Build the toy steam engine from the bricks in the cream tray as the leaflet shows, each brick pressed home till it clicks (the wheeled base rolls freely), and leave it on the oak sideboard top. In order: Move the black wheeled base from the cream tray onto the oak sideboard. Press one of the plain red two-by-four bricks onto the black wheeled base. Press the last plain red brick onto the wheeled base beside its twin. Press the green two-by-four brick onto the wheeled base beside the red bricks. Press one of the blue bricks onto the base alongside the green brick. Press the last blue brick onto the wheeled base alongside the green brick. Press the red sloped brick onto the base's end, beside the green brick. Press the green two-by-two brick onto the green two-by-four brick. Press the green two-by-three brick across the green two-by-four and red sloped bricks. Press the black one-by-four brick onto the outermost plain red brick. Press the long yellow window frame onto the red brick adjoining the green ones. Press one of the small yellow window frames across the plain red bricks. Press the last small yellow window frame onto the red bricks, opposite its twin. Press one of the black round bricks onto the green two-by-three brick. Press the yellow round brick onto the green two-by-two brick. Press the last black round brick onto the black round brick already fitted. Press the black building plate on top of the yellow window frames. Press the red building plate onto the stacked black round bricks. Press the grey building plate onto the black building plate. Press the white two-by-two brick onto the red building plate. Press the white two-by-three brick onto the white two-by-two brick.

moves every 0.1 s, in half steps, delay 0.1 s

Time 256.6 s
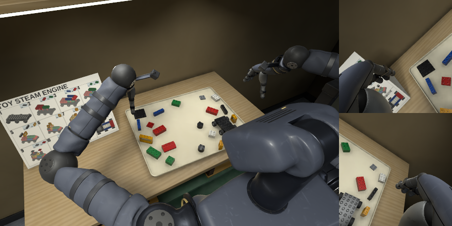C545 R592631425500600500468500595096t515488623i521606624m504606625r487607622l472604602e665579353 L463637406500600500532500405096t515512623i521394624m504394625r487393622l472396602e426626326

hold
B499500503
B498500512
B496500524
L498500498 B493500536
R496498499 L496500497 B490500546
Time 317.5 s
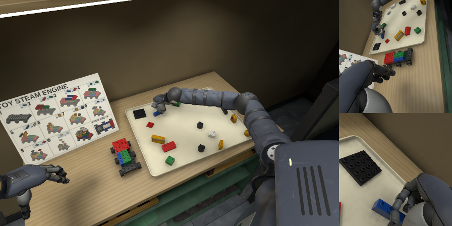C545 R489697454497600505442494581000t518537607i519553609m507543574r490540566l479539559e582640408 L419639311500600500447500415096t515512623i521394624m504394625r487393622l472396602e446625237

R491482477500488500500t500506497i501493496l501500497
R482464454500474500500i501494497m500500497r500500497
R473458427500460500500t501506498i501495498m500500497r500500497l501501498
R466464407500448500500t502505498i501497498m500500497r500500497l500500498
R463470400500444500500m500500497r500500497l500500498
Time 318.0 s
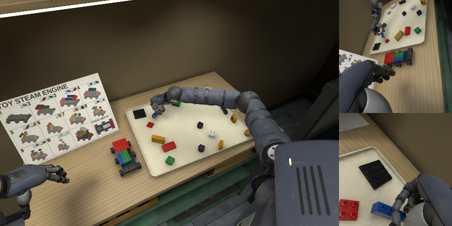C545 R485690442496600504425494566000t516537606i519551608m507543570r490540562l479540556e584638408 L419639311500600500447500415096t515512623i521394624m504394625r487393622l472396602e446625237

R461474398498442500500t502506497i500496498m500500497r500500497l500500498e492492501
R461478396498442500500i500496498m500500497l500501498e484490502
R461480396498442500500t503506497m500500497r500501498l500501498
R461482396500442498500t503507497i501495498r500501498l500501498
R459484396500442500500m500501498
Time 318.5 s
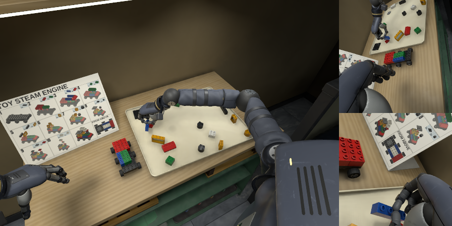C545 R474684414495600502402495517000t516537607i519551608m507544565r490541558l478541552e579637408 L419639311500600500447500415096t515512623i521394624m504394625r487393622l472396602e446625237

R459488396498442500500r500501499l500501499
R461490400498442500500
R464496408500446500500t503508496i501495497r499501499
R468502417500454500500
R478508440498468500500
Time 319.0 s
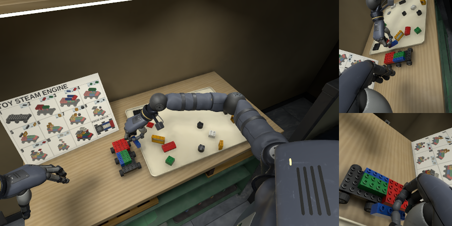C545 R463682387495600499406495465000t516537607i520550608m507545563r490542556l478542551e565641406 L419639311500600500447500415096t515512623i521394624m504394625r487393622l472396602e446625237

R488512465498480500500
R496510484
R500504496500498500500
hold
hold
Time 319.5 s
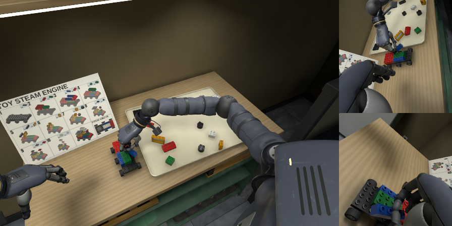C545 R461683380495600498412495453000t516537607i520550608m507545563r490542556l478542551e561642405 L419639311500600500447500415096t515512623i521394624m504394625r487393622l472396602e446625237

hold
R500494500502510502500t504508495r500501499
R500490500509522505500e511482507
R500494498517536506500e511482507
R500502498521546507500
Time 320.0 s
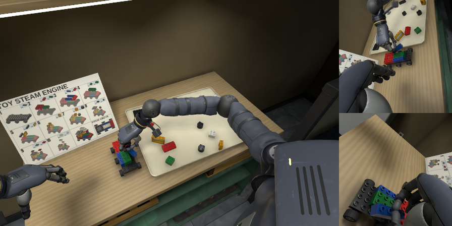C545 R461682381493600503407495464000t516537607i520550608m507545563r490543556l478542551e563640406 L419639311500600500447500415096t515512623i521394624m504394625r487393622l472396602e446625237

R498504498517538506500
R496502499510524503500
R498502498504510501500
hold
hold
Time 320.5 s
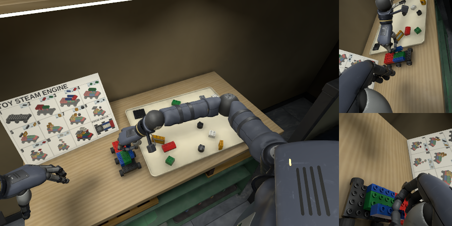C545 R460683381492598516401494486000t516537607i520550608m507545563r490543556l478542551e562640406 L419639311500600500447500415096t515512623i521394624m504394625r487393622l472396602e446625237

hold
R504504500500500502500
R506508499500500504500
R504514500500500504500
R502520500
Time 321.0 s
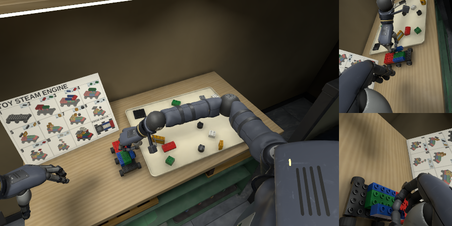C545 R461684380490598516401492486000t516537607i520550608m507545563r490543556l478542551e564641406 L419639311500600500447500415096t515512623i521394624m504394625r487393622l472396602e446625237

R500522500
R498518500
hold
hold
R500500500
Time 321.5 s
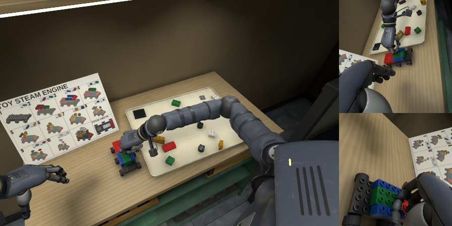C545 R461688381490598516401492486000t516537607i520550608m507545563r490543556l478542551e564643406 L419639311500600500447500415096t515512623i521394624m504394625r487393622l472396602e446625237

hold
hold
R498502500502500500500
hold
R500504500
R500506500
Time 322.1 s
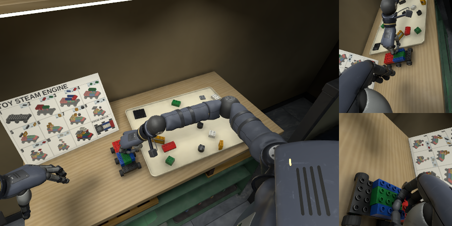C545 R460689381490598517401492486000t516537607i520550608m507545563r490543556l478542551e564643406 L419639311500600500447500415096t515512623i521394624m504394625r487393622l472396602e446625237

hold
R498504500
R500506500
R502508500
hold
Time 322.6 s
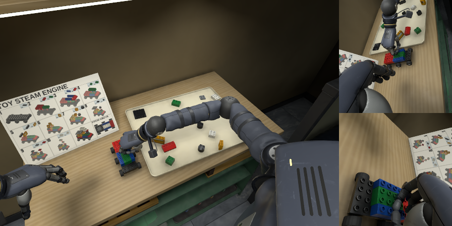C545 R460689381489598517401492486000t516537606i520551608m507545563r490543556l478542551e564643405 L419639311500600500447500415096t515512623i521394624m504394625r487393622l472396602e446625237

hold
hold
R500504502t502504498i500497499
R500500500t500501500i500499500
Rt500499500i500501500
R500500500t500497500i500503500
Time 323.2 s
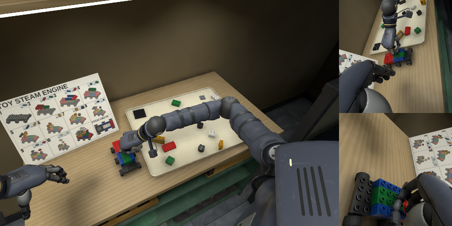C545 R460689381490598517401492486000t516537607i520550608m507545563r490543556l478542551e564643405 L419639311500600500447500415096t515512623i521394624m504394625r487393622l472396602e446625237

Rt500495501i500505500
R500496500t501495500i500505500
R500488500t501499500i499506501m500499504r500500503l501498502
R500482502t501502499i499504500m500500506r500499503l500499503
R502488502494498501500m499500506r500498507l500498506
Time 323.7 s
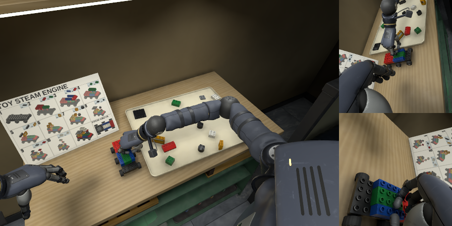C545 R460688381490598517401492486003t517533607i519558608m507544566r490542557l478541552e564643406 L419639311500600500447500415096t515512623i521394624m504394625r487393622l472396602e446625237

R505498505488498503500i499501500m499500506r500499504l500500504
R509506511477498509500m500499505l500500502
R514510514469496512500t501500500m500500502r500500502l501500502
R511504511479498509500m500500502
Rr500500502
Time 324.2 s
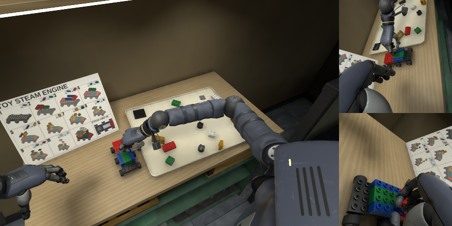C545 R462688383483599499402483486002t517534606i518559608m506543573r490541563l478540558e571643407 L419639311500600500447500415096t515512623i521394624m504394625r487393622l472396602e446625237

Rr500500502l500500501
hold
hold
Rr500499501l501499501
R500502500
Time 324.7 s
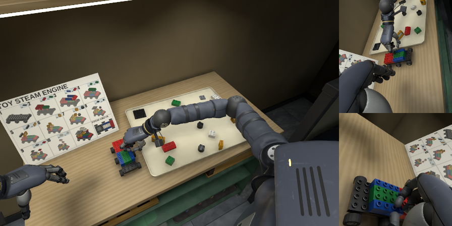C545 R462688382483598498402483486002t518534606i518559608m506543574r490541565l478540559e571643407 L419639311500600500447500415096t515512623i521394624m504394625r487393622l472396602e446625237

R500502500
R502508502
R502516502
R502520500
R502524500
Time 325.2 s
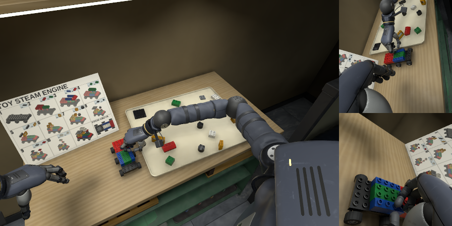C545 R462690383482598498403482486002t518534606i519559607m506543574r490540566l479539560e572644407 L419639311500600500447500415096t515512623i521394624m504394625r487393622l472396602e446625237

R502526502
Ri499502503
Ri499502504
hold
Ri499503505
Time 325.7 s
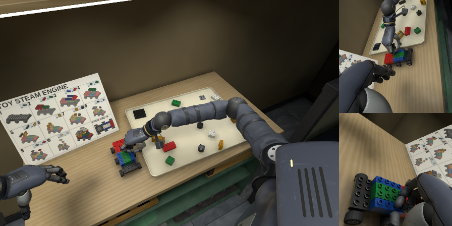C545 R462691382481598498403481486001t518534606i519558605m506543574r490540566l479539560e572645406 L419639311500600500447500415096t515512623i521394624m504394625r487393622l472396602e446625237

R502522502
R500524502i499503506
R502526502e496500499
Ri498504506
Ri498505507
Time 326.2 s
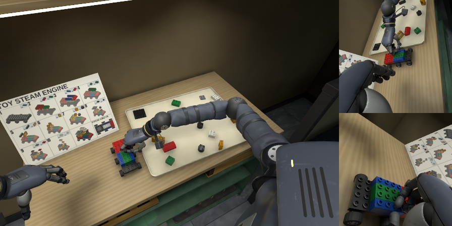C545 R462691382481598498403481486001t518534606i519557605m506543574r490540566l479539560e571644406 L419639311500600500447500415096t515512623i521394624m504394625r487393622l472396602e446625237

Ri498506507
hold
Ri498506508
Ri498507508
R502528502
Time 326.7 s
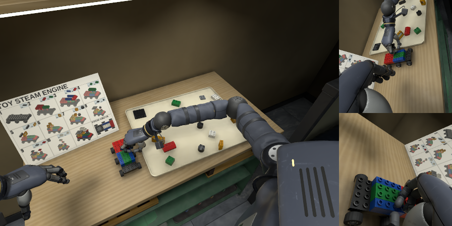C545 R462691382481598498403481486001t518534606i519558606m506543574r490540566l479539560e572644406 L419639311500600500447500415096t515512623i521394624m504394625r487393622l472396602e446625237

hold
R502522502i498508508
R504508501
R504498503
R500494502i498508505
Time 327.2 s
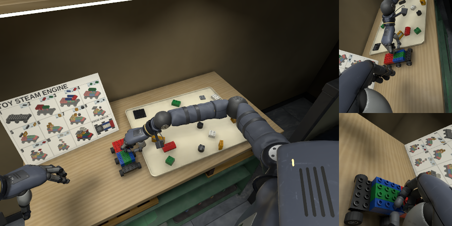C545 R462690383482598498403482487002t518534606i518560610m506543574r490540566l479539560e572643407 L419639311500600500447500415096t515512623i521394624m504394625r487393622l472396602e446625237

R506490501500506498500
R525484507500524496500i499502500
R548482516501542494500i501495496
R567484524501558494500i502493494
R576488529499568494500
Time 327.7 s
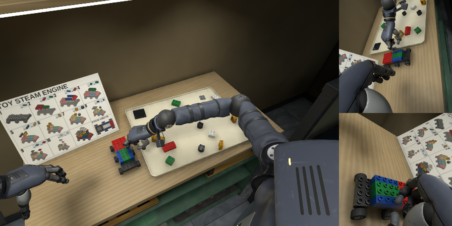C545 R470686385486599501401485509004t518534606i517563611m506543574r490540566l479539560e579641408 L419639311500600500447500415096t515512623i521394624m504394625r487393622l472396602e446625237

R576492531497572494500
R577496533497572494500
R576500531497572492500e518490502
R574502529495570493500
R568506528495564495500
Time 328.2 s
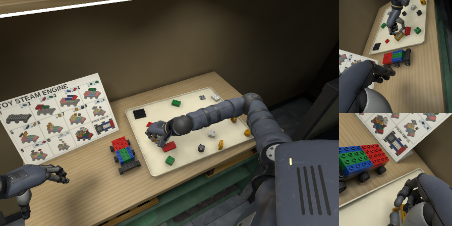C545 R491685394493600506428491569002t518534606i518560608m506543574r490540566l479539560e587639408 L419639311500600500447500415096t515512623i521394624m504394625r487393622l472396602e446625237

R557512523497552494500
R538514515497534494500
R521512507498520496500
R508506503
hold
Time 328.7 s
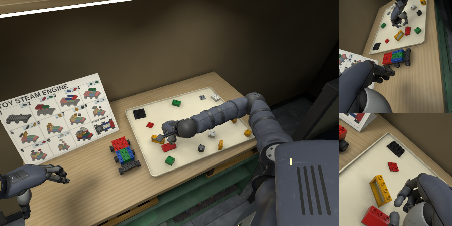C545 R503687398497600505456495590002t518534606i518560608m506543574r490540566l479539560e589640407 L419639311500600500447500415096t515512623i521394624m504394625r487393622l472396602e446625237

R500500500
hold
R500508500
R502528500
R502540500
R502538500
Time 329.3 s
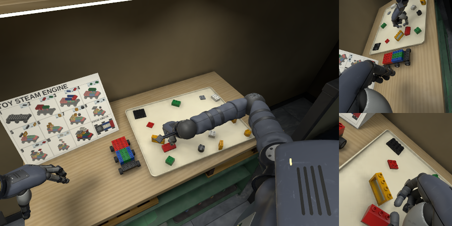C545 R503691398498600505456495590002t518534606i518560608m506543574r490540566l479539560e589641407 L419639311500600500447500415096t515512623i521394624m504394625r487393622l472396602e446625237

R500528500
R500520500
R500512500
hold
hold
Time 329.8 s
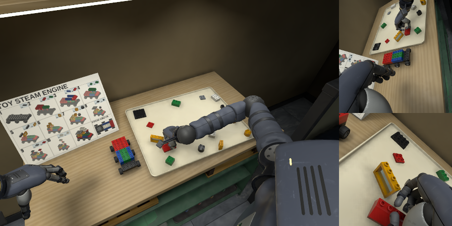C545 R503697398498600505456495590002t518534606i518560608m506543574r490540566l479539560e589643407 L419639311500600500447500415096t515512623i521394624m504394625r487393622l472396602e446625237

hold
Rt500502501i501495500
hold
Ri500495500
Rt500502499i500495499
Rt500503499
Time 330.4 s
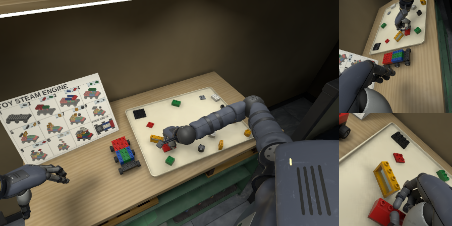C545 R503697398498600505456495590000t518536607i519554608m506543574r490540566l479539560e589643407 L419639311500600500447500415096t515512623i521394624m504394625r487393622l472396602e446625237

Ri500497500
Rt500500499i500499499
Rt500502498i501496498m500500498r500501498l500501498
Rt500504497i501495497m500500497r500500497l501500497
Rm500500497r500500497l501500497
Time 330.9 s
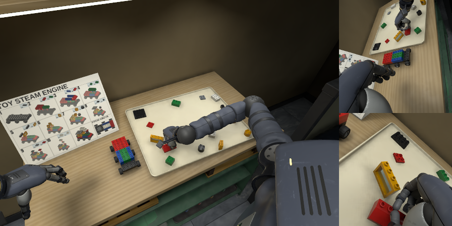C545 R503697398498600505456495590000t518537606i519552608m506543573r490540565l479539559e589643407 L419639311500600500447500415096t515512623i521394624m504394625r487393622l472396602e446625237

Rt501506497i501495497m500500497r500500497l501500497
Rm500500497r500500497
R495490495m500500497r500500497l500500498
R484466488m500500497r500500497l500500498
R465448476500498500500
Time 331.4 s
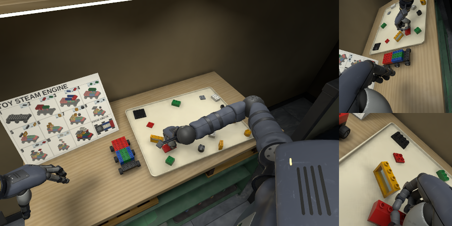C545 R502696398498600505456495590000t517537606i519552608m506543568r490540560l479539555e587643407 L419639311500600500447500415096t515512623i521394624m504394625r487393622l472396602e446625237

R439446461m500500497r500501497l500501498e421506500
R421454449e394512493
R410464443502498500500m500500497l500501498e381512483
R408476441
R408482441500498500500m500501498r499501499l500501499
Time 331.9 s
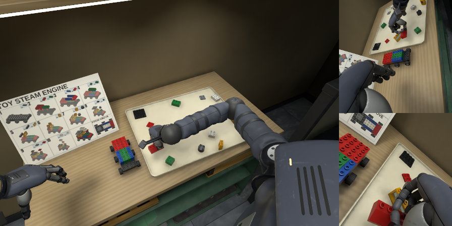C545 R483683386498600505455494589000t517537606i519552608m506544564r490541557l479540552e560646404 L419639311500600500447500415096t515512623i521394624m504394625r487393622l472396602e446625237

R414490440
R421498445500498500500
R434504458m500501500r500502499l500501500
R456510471500498502500
R478510485
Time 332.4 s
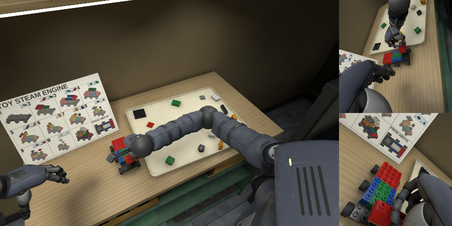C545 R462682372498600505453495588000t517537606i519552608m506545563r490543556l478542551e539649394 L419639311500600500447500415096t515512623i521394624m504394625r487393622l472396602e446625237

R493506495
hold
hold
hold
R500502500502510500500
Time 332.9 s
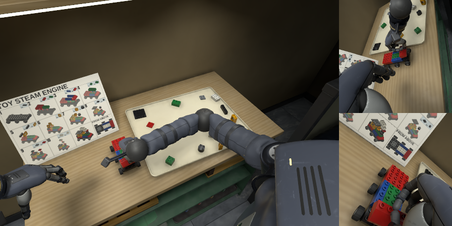C545 R460684371498600505453495588000t517537606i519552608m506545563r490543556l478542551e538649393 L419639311500600500447500415096t515512623i521394624m504394625r487393622l472396602e446625237

R500506500504520500500
R500514498504514500500e487502490
R500520498e498504496
R500520502e502506500
R502518502
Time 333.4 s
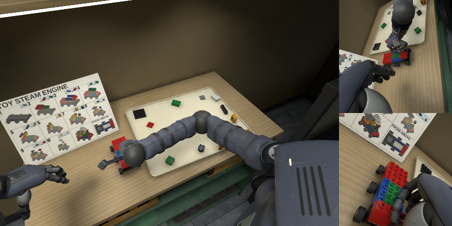C545 R460688371498600507461493592000t517537606i519552608m506545563r490543556l478542551e536651391 L419639311500600500447500415096t515512623i521394624m504394625r487393622l472396602e446625237

R500508502
R500502500
hold
hold
R500502502500502500500
R498502502500502498500
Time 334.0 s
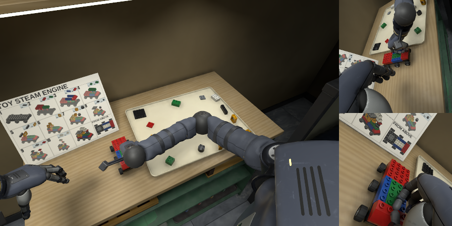C545 R460689371498600507462493592000t517537606i519552608m506545563r490543556l478542551e536651391 L419639311500600500447500415096t515512623i521394624m504394625r487393622l472396602e446625237

R500504500
R500504500
R500504500
R498502500
R500506500t502505498i501494497
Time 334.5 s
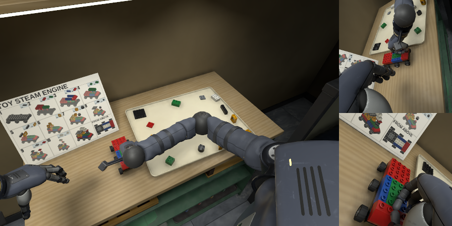C545 R460690371499600507462493592000t517537606i519552608m506545563r490543556l478542551e536651391 L419639311500600500447500415096t515512623i521394624m504394625r487393622l472396602e446625237

R502508500
hold
hold
hold
R500504500t501503499i500497498
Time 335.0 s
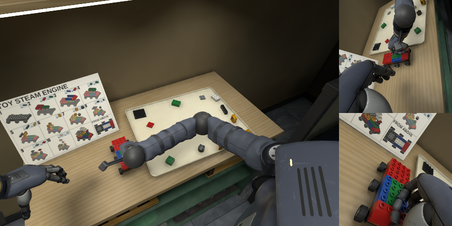C545 R460690371499600507462493592000t517537606i519552608m506545563r490543556l478542551e536652391 L419639311500600500447500415096t515512623i521394624m504394625r487393622l472396602e446625237

R500500500500500500500t500500501i500499500
Rt500498500i500502500
Rt500497500i500503500
R500498500t500495500i500505500
Rt500497500i499507500m500499505r500498504l501498503
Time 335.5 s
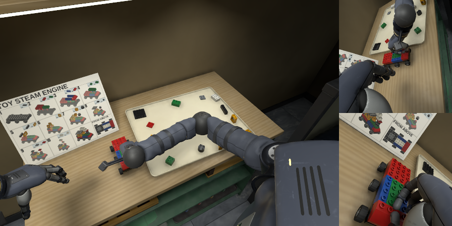C545 R460690371499600507462493592002t517534606i519555608m506545563r490543556l478542551e536652391 L419639311500600500447500415096t515512623i521394624m504394625r487393622l472396602e446625237

R500492498506498503500t500499500m500498507l500499503
R501488496515494506500m500498507r500498507l500499504
R505492491526490515500m500500506r500500504
R505502491535486520500m500500504r500500504l501498504
R505506493528488517500
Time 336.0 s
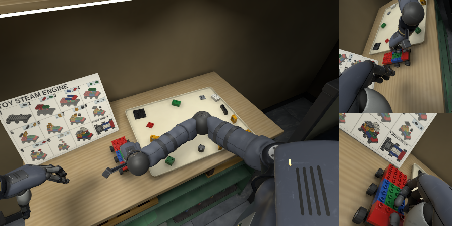C545 R460688371488596525457473586005t517533606i518561608m506543572r490541563l478540556e536652391 L419639311500600500447500415096t515512623i521394624m504394625r487393622l472396602e446625237

R503504496517492510500m500500502r500500502l501499503
Rr500500502
hold
Rr500499501
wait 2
R500504498
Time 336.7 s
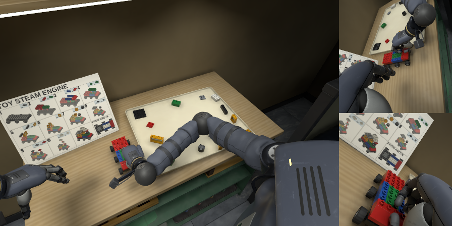C545 R460689370483593531456464582004t517533606i518561608m507543574r490540566l479539559e537652391 L419639311500600500447500415096t515512623i521394624m504394625r487393622l472396602e446625237

R500512498
R502522502e502502500
R504530503
R506538503
R508550503
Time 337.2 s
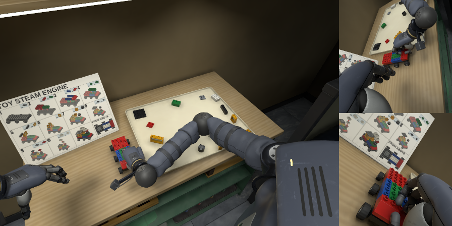C545 R460692370481593532456463582004t517535604i518563607m507543574r490540566l479539559e538653391 L419639310500600500447500415096t515512623i521394624m504394625r487393622l472396602e446625237

R507548505t501499502i500498500
Rt501501502i500495500m500500497r500500498l500501498
Rr500500497l500500497
Rm500500497r500500497
R507538505m500500497r500500497l500500498
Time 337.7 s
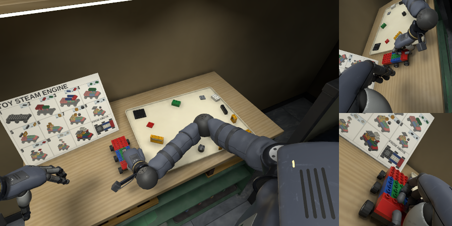C545 R460693370480593532456462582003t517537602i518566605m507543571r490540564l479539557e538654391 L419639310500600500447500415096t515512623i521394624m504394625r487393622l472396602e446625237

hold
Rm500500497r500501497l501501498
hold
R507544507
R507550507
